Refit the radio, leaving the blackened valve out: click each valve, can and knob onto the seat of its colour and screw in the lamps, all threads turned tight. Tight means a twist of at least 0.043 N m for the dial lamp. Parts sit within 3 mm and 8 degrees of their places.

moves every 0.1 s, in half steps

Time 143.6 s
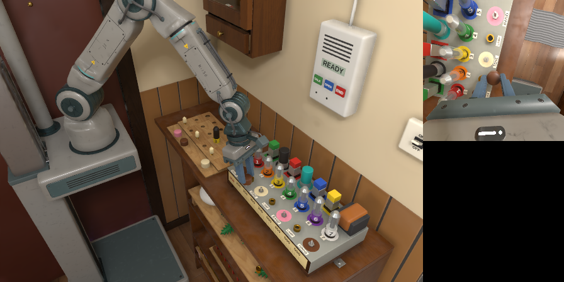C537 R519669419514598486431499428030e455546455

R574484392
R574484392
R576486393
R576488393
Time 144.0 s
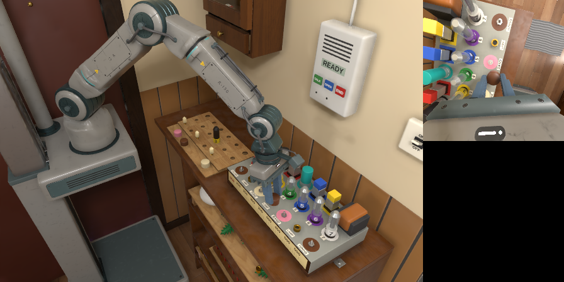C537 R533666398513598487431500428030e463557442

R576490393
R573496396
R568504403
R553516427
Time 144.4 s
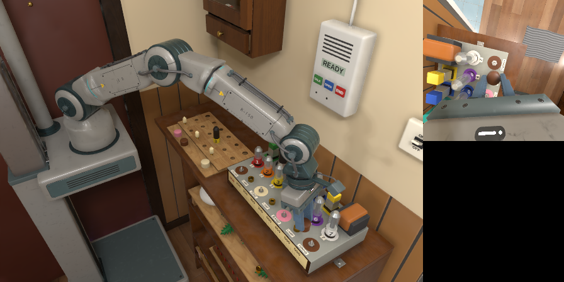C537 R550666374513598487431500428030e471576428

R535524455
R518518481
R506506495
hold
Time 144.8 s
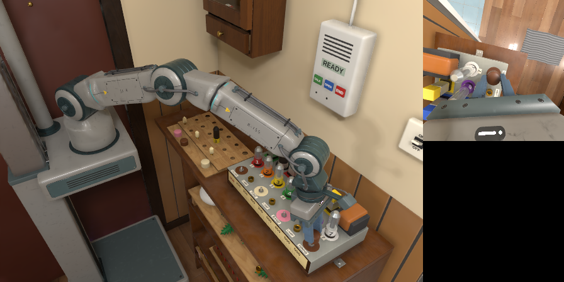C537 R553669370514598486431500428030e473587423

hold
R500510500
R500522500
R501534499
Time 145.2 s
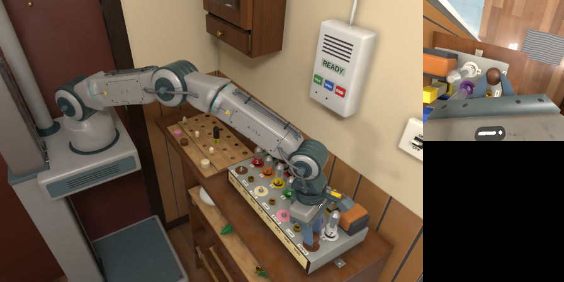C537 R553672370514598486431500428030e474588423

R501540499
R500540500
R500542500
R500544500
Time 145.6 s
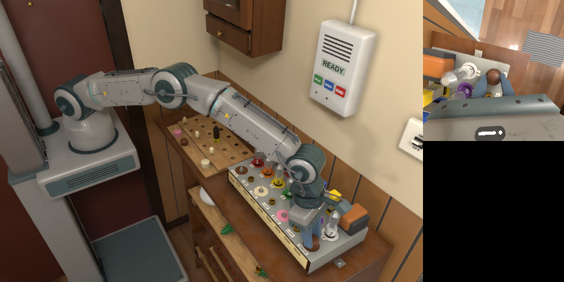C537 R553675370516598485431500428030e474590423

R500544500
hold
hold
R500526500
R500514500
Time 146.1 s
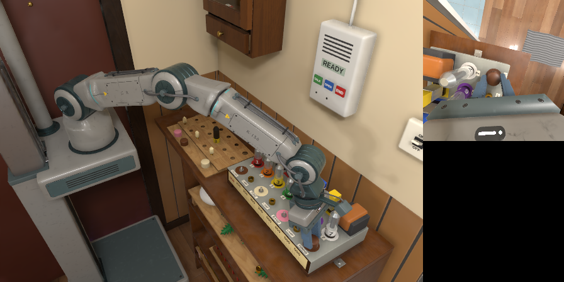C537 R553675370515598485431500428030e474590423

R500504500
R500496500
R500494500
hold
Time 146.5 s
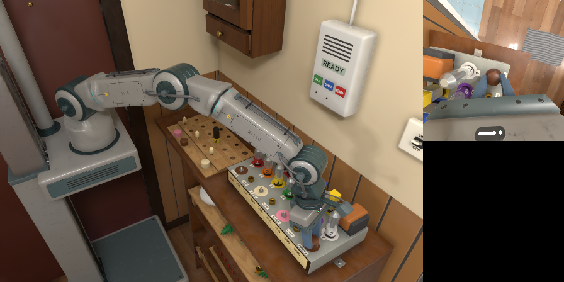C537 R553675370514598486431500428030e474590423

hold
R500494500500500500515
hold
hold
hold
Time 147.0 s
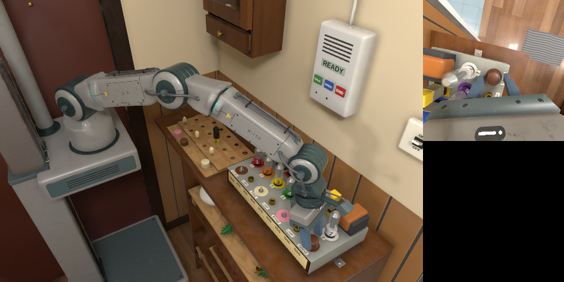C537 R553674370514598486431500428045e474589423

R499492501
R496472504
R483464526500496500500
R460472560501492501500
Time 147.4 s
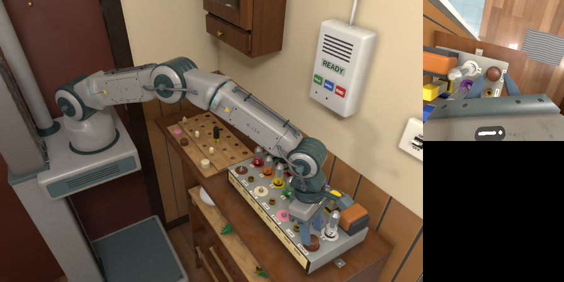C537 R552670372514598486432500427045e473584425

R441484592503484503500
R430494607503478503500
R425502611501474504500
R424508613503472506500
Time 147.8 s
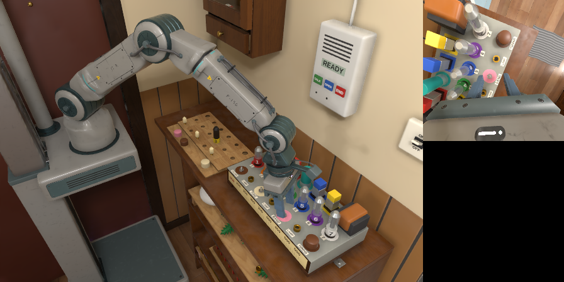C537 R538668393515598490443500418045e465562436

R423510614503472506500
R424510613503472506500
R424510613503472506500
R424510613503472506500
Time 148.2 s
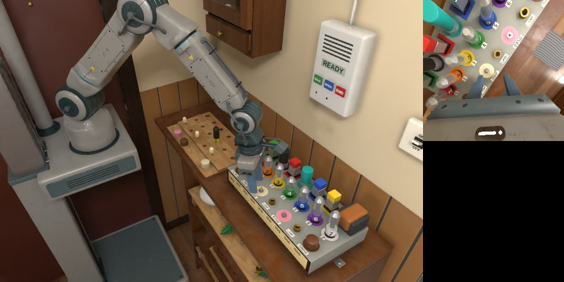C537 R522670417513599494462499407045e456549445

R425510611503472506500
R427510613503472506500
R427512613503472506500
R425512611503474506500
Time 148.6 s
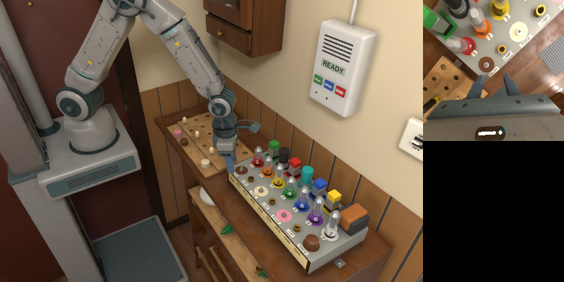C537 R505672442511599498483500402045e449541454

R425510611500474506500
R425508611500472506500
R424510613500472506500
R424510610501472504500
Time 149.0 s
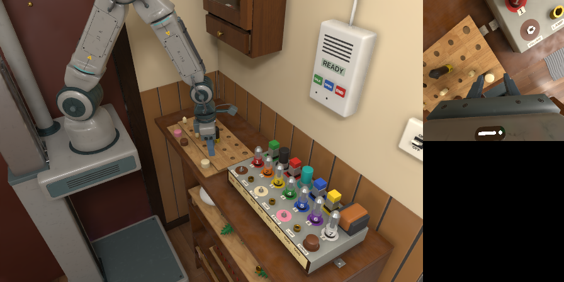C537 R489674466507600499503499400045e444537465

R425510611501472504500
R425510611501472507500
R425512611500472506500
R427514610500472506500
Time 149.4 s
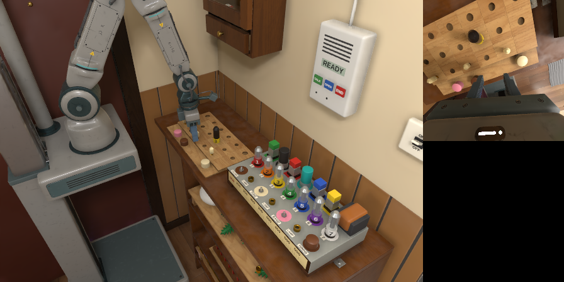C537 R473676489504600500524499403045e439535479

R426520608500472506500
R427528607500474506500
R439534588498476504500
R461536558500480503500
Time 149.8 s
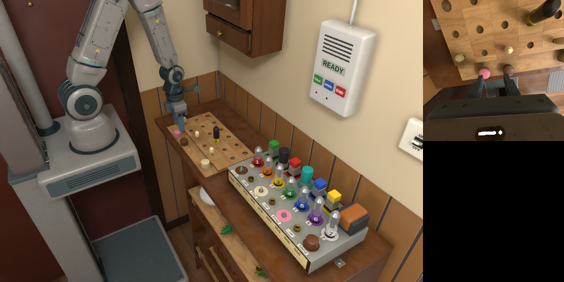C537 R458682511500600499543499410045e436538496

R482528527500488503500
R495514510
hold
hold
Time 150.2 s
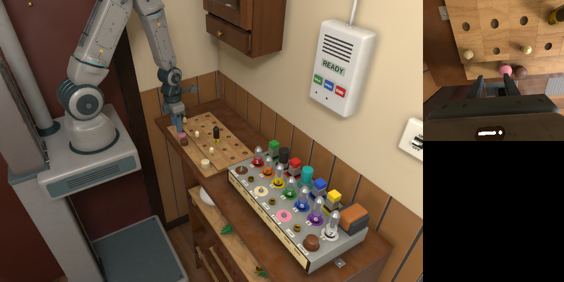C537 R455686515499600499548500412045e438541500

hold
R505500493500482500500
R510500488500462500500
R517500480500442500500
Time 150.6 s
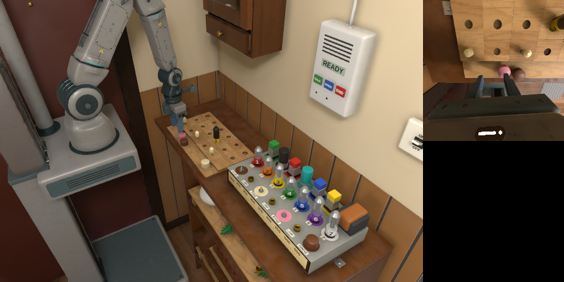C537 R456685514499600499559500419045e439541499

R522500474500428500500
R519500477500434500500
R513500485500452500500
R505500493500476500500
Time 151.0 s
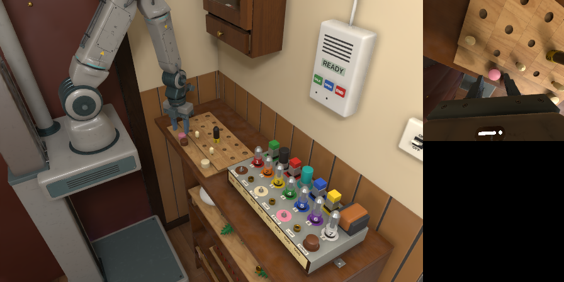C537 R460686509499600499589500454045e444542493

R501500499500492500500
hold
hold
R501514499
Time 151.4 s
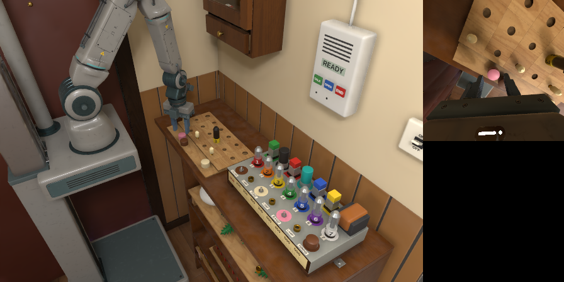C537 R460686509499600499590500457045e444542492

R501526499
R500528500
R500522500
R500512500
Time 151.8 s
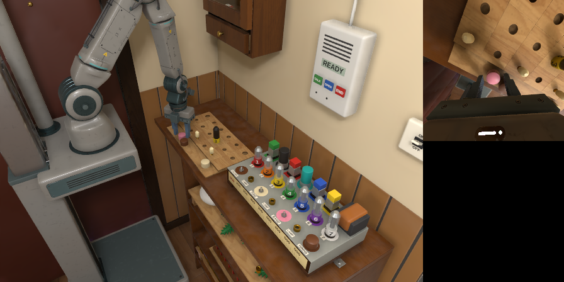C537 R460691509499600499590500457045e447546496

hold
hold
R500500500500500500460
R500500500500500500460
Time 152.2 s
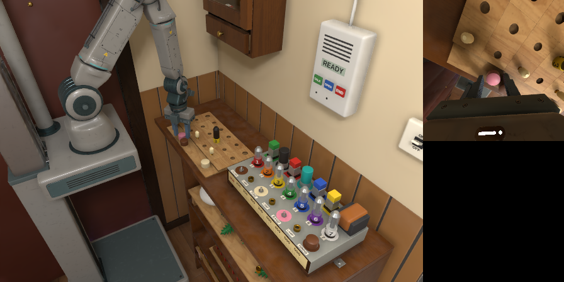C537 R460691509499600499590500457044e448546497

R500500500500500500469
hold
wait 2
R500476500
R502452496
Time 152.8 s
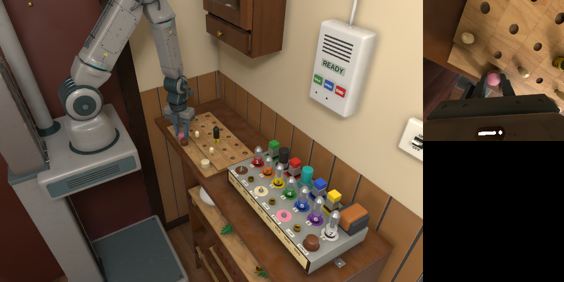C537 R460690509499600499590500457030e446545495

R511434479
R527430459e472456407
R549442429
R565460403
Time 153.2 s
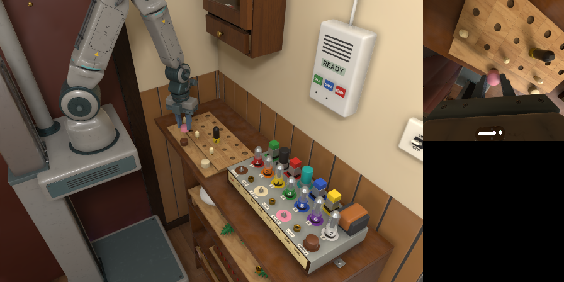C537 R466676500499600499590500457030e441536477

R573476393
R576484390
R577488389
R577490389
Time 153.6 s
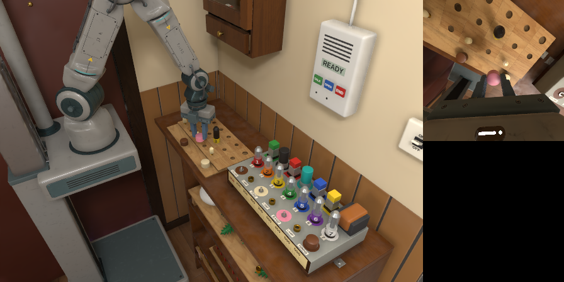C537 R482672477499600500590501457030e443536459

R575492389
R575492389
R576492390
R576492390
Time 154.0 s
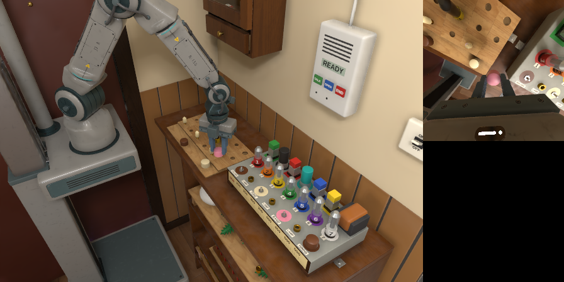C537 R499670453499600500590501457030e446541445

R576490390
R576490390
R576492390
R576492390
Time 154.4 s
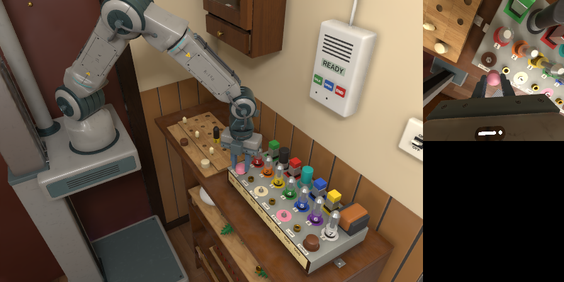C537 R515668430499600501590501457030e451549433

R576492390
R574494392
R574498392
R571502397
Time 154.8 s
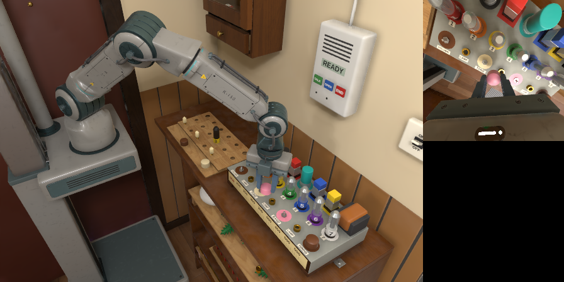C537 R532667406499600501590502457030e458563422

R556510419
R538514449
R518508478
R506502495
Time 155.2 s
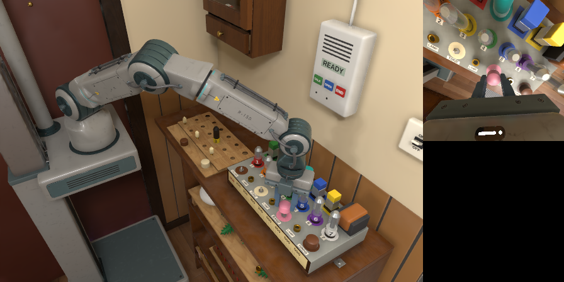C537 R540669394499600501590501457030e464574417

hold
hold
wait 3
R501500501
hold
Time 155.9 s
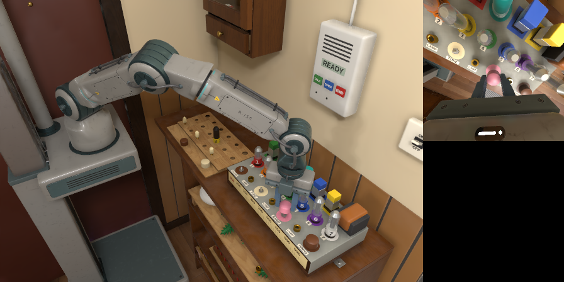C537 R541669394499600500590501457030e464574418

hold
hold
R500510500
R499522501
R500534500
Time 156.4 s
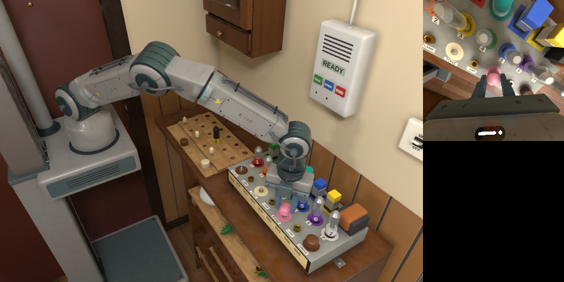C537 R541672394499600500590501457030e464575417

R500538500
R500536500
R500534500
R501536501
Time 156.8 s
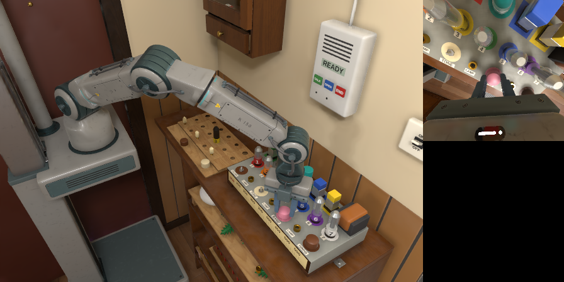C537 R540675394500600500590500457031e465578417

hold
hold
hold
R500522500
R500510500
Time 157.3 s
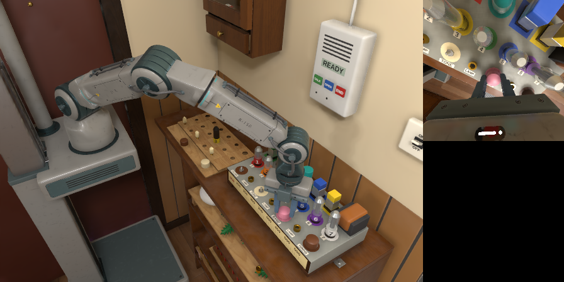C537 R540675394500600500590500456031e465578417

R500502500
R501496501e497500494
R501494501
hold
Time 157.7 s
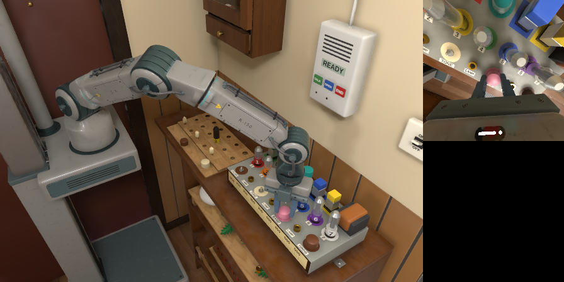C537 R540675394500600500590500456031e465577416

hold
R501494501501500501514
hold
hold
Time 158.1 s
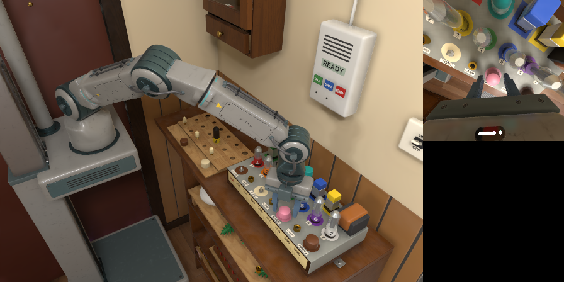C537 R541675394499600500590501456045e465577417

hold
R499492501
R497472503
R482464522500502500500
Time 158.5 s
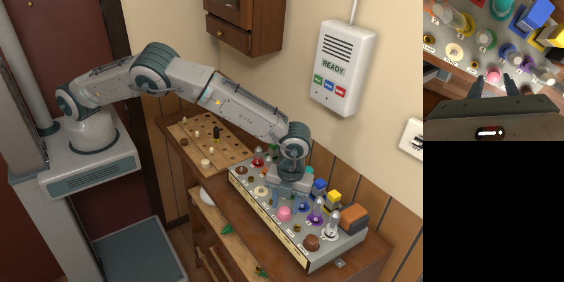C537 R540671394499600500590501456045e464576417

R459472551500506500500
R440484577500514500500
R428494593500520500500
R423502600500522500500
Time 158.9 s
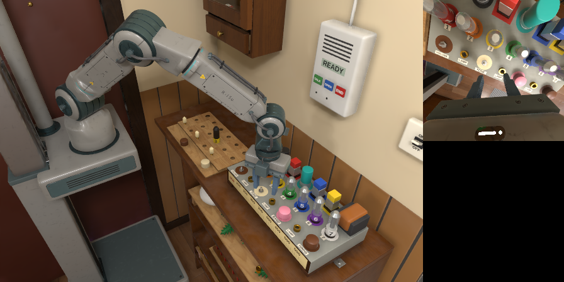C537 R527668412500600500584500447045e457560424

R422506598500524500500
R423508600501524501500
R422508601501524501500
R423510600501524501500
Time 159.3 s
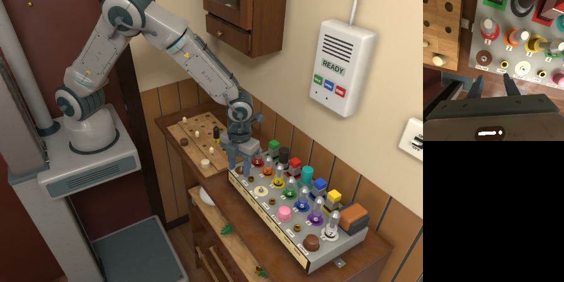C537 R510670433500600500573500432045e451547436

R423512600501524501500
R422518598501524501500
R425522598500522500500
R426532594500522500500
